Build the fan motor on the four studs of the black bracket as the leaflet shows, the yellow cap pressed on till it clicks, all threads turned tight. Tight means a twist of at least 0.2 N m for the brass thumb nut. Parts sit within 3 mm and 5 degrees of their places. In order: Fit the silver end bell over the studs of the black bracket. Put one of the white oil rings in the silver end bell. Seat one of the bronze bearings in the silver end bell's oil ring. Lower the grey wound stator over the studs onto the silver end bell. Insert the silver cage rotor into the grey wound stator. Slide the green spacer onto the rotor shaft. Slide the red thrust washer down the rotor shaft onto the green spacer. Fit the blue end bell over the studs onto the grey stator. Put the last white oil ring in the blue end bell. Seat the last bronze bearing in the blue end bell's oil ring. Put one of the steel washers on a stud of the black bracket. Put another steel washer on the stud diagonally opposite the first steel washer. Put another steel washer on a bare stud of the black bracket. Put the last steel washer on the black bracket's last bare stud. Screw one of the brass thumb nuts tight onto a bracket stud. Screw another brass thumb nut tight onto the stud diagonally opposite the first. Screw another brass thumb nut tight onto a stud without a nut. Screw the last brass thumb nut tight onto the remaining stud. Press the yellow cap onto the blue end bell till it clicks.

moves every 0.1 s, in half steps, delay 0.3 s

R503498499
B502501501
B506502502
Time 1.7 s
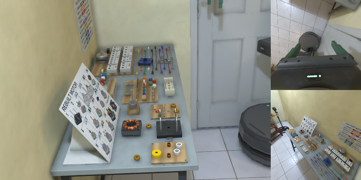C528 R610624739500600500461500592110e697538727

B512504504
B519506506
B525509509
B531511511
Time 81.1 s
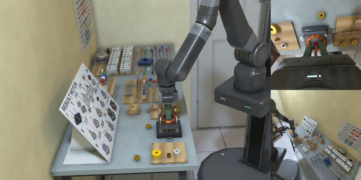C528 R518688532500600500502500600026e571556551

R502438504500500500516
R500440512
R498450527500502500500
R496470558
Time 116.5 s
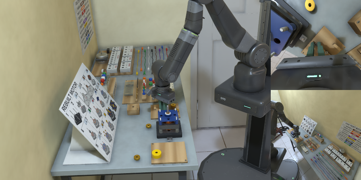C528 R515702560500600500430500572011e557561561

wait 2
R503482499
R505462496
R514442485
R522430471
R527426458
R531430451
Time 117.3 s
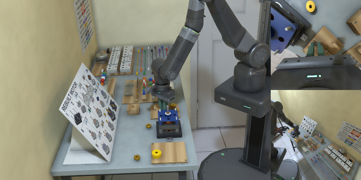C528 R515698560500600500430500572011e560559562

R535444444
R536460442
R528480456
R518496473
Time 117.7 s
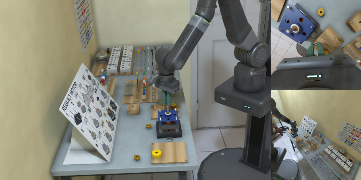C528 R520683551500600500430500572011e574550562

R509500484
R506500494
R504500498
hold
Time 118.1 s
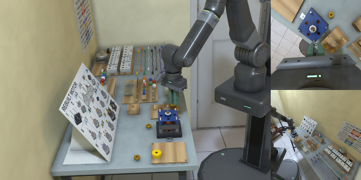C528 R526678541500600500430500572011e581547560

hold
hold
R502514501
R502528501
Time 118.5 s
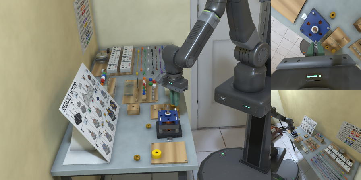C528 R527678540500600500430500572011e581547559

R502528501
R502520501
R502514501
R502514501
hold
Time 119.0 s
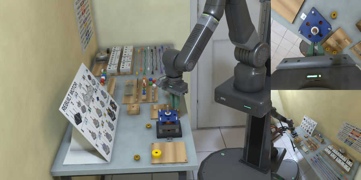C528 R526683540500600500430500572011e578549557

R502502501
hold
hold
R502498501500500500510
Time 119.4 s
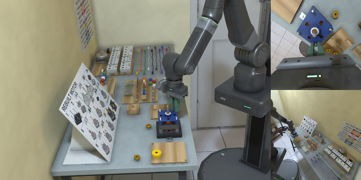C528 R526686540500600500430500572011e576551556

R502498501500500500506
hold
hold
hold
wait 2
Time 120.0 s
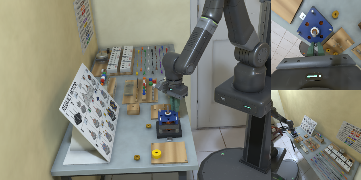C528 R526686540500600500430500572012e576551556

hold
R502480501
R501460503500502500503
R500460516500512500500
R494476534500526500500
R489502554500542500500
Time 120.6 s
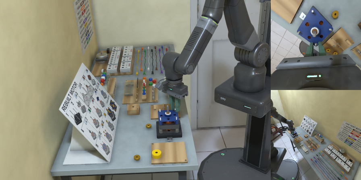C528 R526684540500600500430500572017e577550557

R487524566500554500500
R486544571500556500500
R487558569500554500500
R488562565500552500500
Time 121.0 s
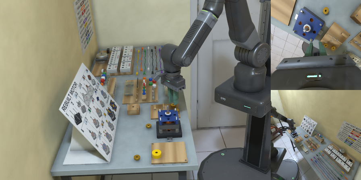C528 R525679547500600500446500584020e579547562

R488556556502546501500
R494542538502530501500
R499528522500516500500
R501514510500508500500
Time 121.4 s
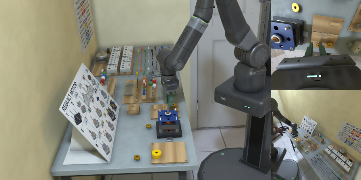C528 R522691562500600499485501599020e568552565

R501504503
R502500501
hold
hold
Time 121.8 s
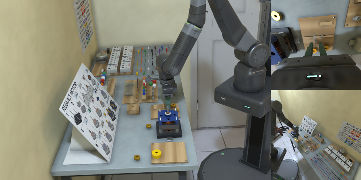C528 R520699568501600500502500600020e561557566

R503508499
R504516500
R504518500
R503516499
R502514501
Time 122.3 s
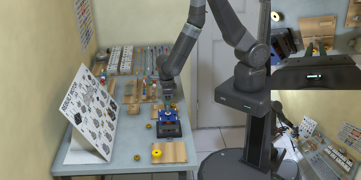C528 R520699568500600500502500600020e560557566

R502514501
hold
hold
R501502498499502502487
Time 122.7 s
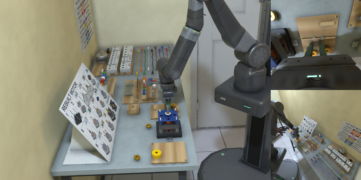C528 R521703568501600500502500600020e557560565

hold
R503502499500500500500
hold
hold
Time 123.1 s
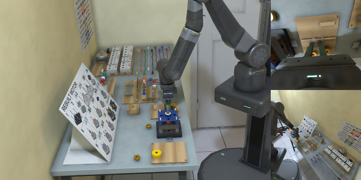C528 R520704568500600500502500600021e556560564

hold
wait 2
R501482498
R500460496
R497444485
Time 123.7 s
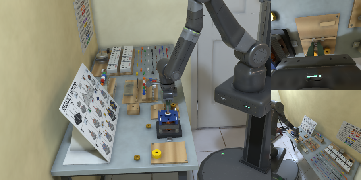C528 R521704568500600500502500600011e556560564

R495438469
R491436453
R487434439
R487432435
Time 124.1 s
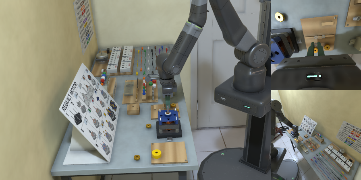C528 R520695566500600500502500600011e562556566

R486432434
R484434433
R485442431
R484460421
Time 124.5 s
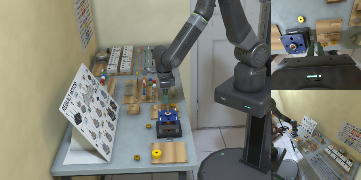C528 R517680552500600500502500600011e573550564

R481480414
R483510423
R487532439
R491534464
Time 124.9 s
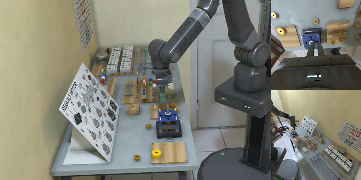C528 R513670535500600500502500600011e577549560

R496528486
R502518497
R503508499
R502502501
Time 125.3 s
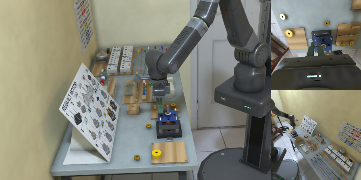C528 R509676524500600500502500600011e573554552

hold
hold
R502516501
R500530500
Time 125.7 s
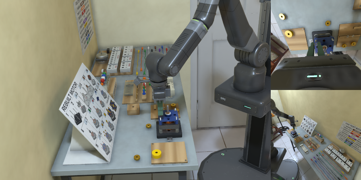C528 R509678523500600500502500600011e571555550

R500528500
R502518501
R503516502
R502514501
R502508501
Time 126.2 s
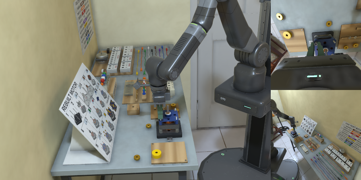C528 R509683523500600500502500600011e569558549

hold
hold
R502498501500500500510
R502498501500500500506
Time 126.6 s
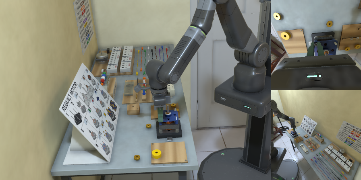C528 R509686523500600500502500600011e568559547

hold
hold
hold
hold
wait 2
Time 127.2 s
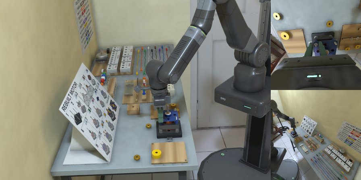C528 R509686523500600500502500600017e568559548

R502478501
R502456501
R502442504500498500503
R503438511500494500500
R506446538500482500500
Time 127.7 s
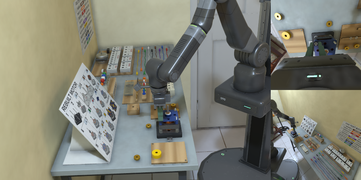C528 R509683523500600500502500600017e568558548

R510464566500466500500
R512492583500458500500
R511516588500456500500
R510540582502458501500
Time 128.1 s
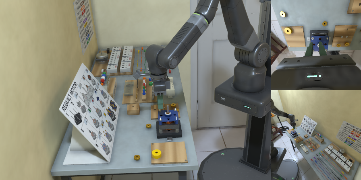C528 R510671529500600500492500600020e574552554

R510556573502462501500
R511564569500464500500
R510566566500466500500
R509564563502468501500
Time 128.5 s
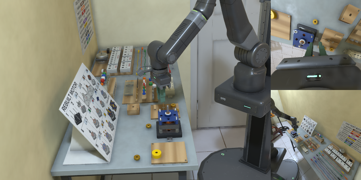C528 R512676548500600500460500592020e575549562

R509558556502472501500
R508542542500478500500
R507526527500486500500
R505512515502494501500
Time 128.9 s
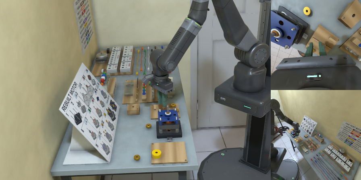C528 R514691562500600500438500578020e565554565

R503504506502498501500
hold
hold
hold
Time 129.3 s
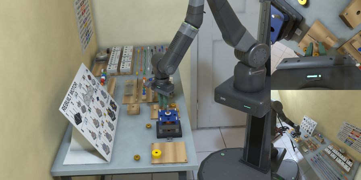C528 R515697567500600500431500572020e560557566

R503514499
R503528499
R501528498
R501518498
R503508499
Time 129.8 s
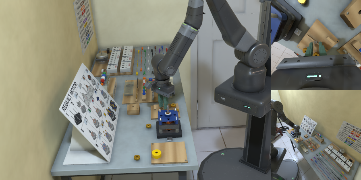C528 R515699567500600500431500572020e559558566

hold
hold
R502502501500500500488
hold
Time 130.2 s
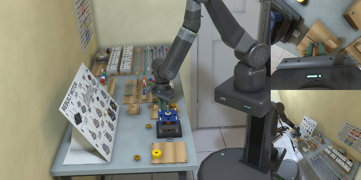C528 R515702567500600500431500572019e556561565

hold
hold
hold
hold
R503502502500500500496
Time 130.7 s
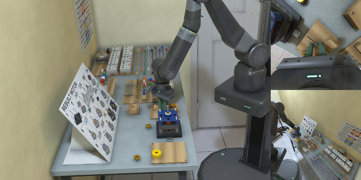C528 R515702567500600500431500572011e556561565

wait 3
R502480497
R501460491
R496444472
R492436451
R490432438
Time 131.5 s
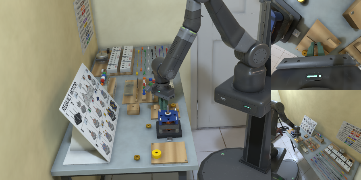C528 R515701567500600500431500572011e557560565

R490432434
R489442431
R489456431
R492476447
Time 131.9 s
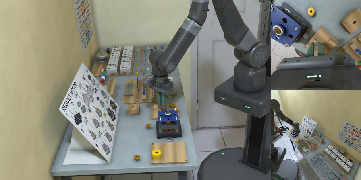C528 R513687557500600500431500572011e567553564

R494492466
R497500482
R500500493
R501498498
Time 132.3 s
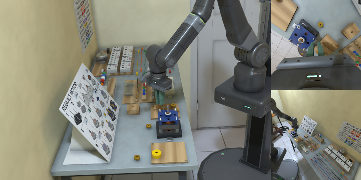C528 R510678543500600500431500572011e572552560

hold
hold
R503516499
R503530499
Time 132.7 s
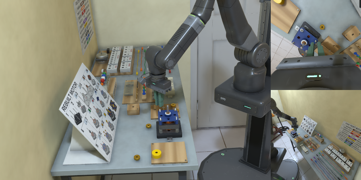C528 R509678541500600500431500572011e571552559

R503528499
R502518501
R503514502
R502514501
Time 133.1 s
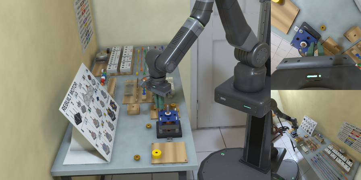C528 R509682540500600500431500572011e569554557

R502510501
R502502501
hold
hold
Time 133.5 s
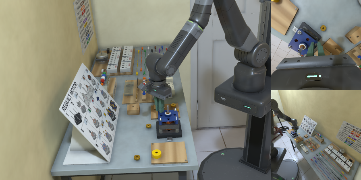C528 R509686540500600500431500572011e567556556

R502498501500500500510
R502498501500500500506
hold
hold
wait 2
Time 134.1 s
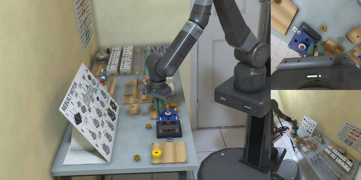C528 R509686540500600500431500572016e567556556

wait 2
R503478499
R502460504500502500503
R505462519500512500500
R509476540500526500500
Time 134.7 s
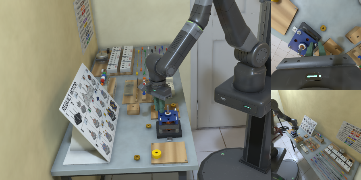C528 R509685540500600500431500572017e567556556

R512504563500540500500
R513528577500550500503
R514546580500554500500
R515552578500552500500
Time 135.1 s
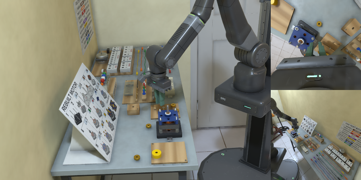C528 R511679546500600500442500581020e571552560

R515552574502548501500
R513546568502544501500
R510534550500534500500
R507522532500522500500
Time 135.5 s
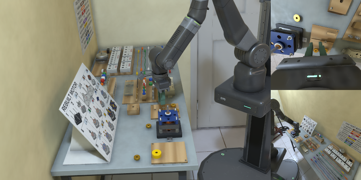C528 R513689564500600500478500598020e566553566

R504510516502510501500
R503502506502504501500
R503500502
hold
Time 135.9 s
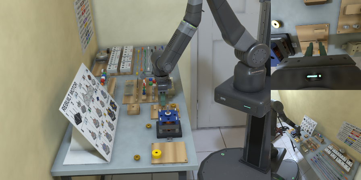C528 R515696574500600500501500600020e560556570

hold
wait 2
R501512498
R501526498
R503528499
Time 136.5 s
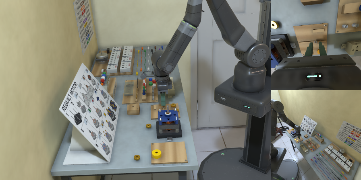C528 R515697574500600500502500600020e559557570

R503520499
R503510499
hold
hold
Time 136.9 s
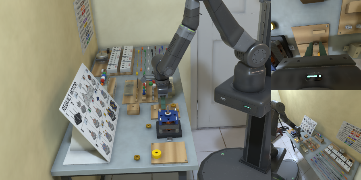C528 R515702574500600500502500600020e556560569

R502502501500500500487
hold
hold
hold
hold
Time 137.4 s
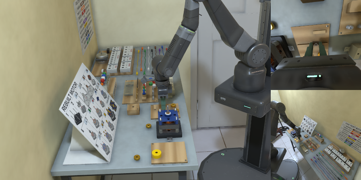C528 R515702574500600500502500600020e555560569

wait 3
R504482498
R505460491
R511446469
R515442446
R516438433
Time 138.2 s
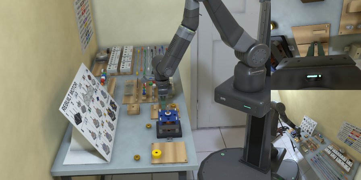C528 R515701574500600500502500600011e556559569

R516436428
R519436428
R519438428
R517440427
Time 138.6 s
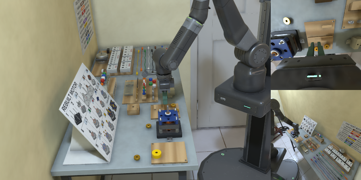C528 R517688563500600501502499600011e568552566

R517446424
R519462416
R521482413
R519508421
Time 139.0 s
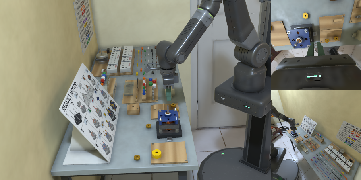C528 R521675547500600501502499600011e580547563

R516530437
R511536462
R505530484
R502518497
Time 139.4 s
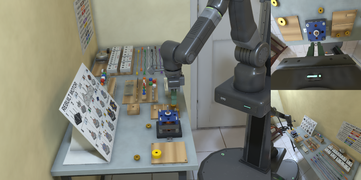C528 R525671528500600501502499600011e584547557

R502508501
R502504501
hold
hold
